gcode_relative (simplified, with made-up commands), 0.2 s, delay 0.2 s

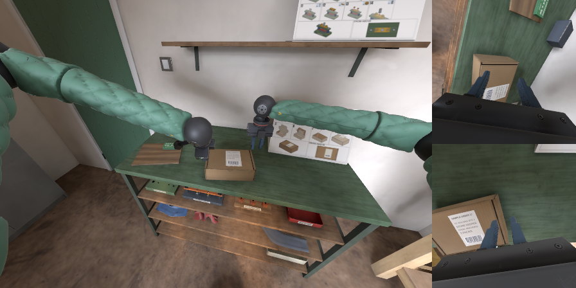R 736 -170 134, 0 0 -100, 0 -100 0, 26. L 643 73 171, 58 0 -82, 82 1 58, 60. Base. Head 3 35. Camera 152 4 563, 81 4 -58, 5 -100 0

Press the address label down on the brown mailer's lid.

T1 G91 G1 X4.7 Y39.0 Z-6.4
T2 G91 G1 X6.6 Y46.5 Z6.8 A-0.2 B3.4 C-0.1 S59.9
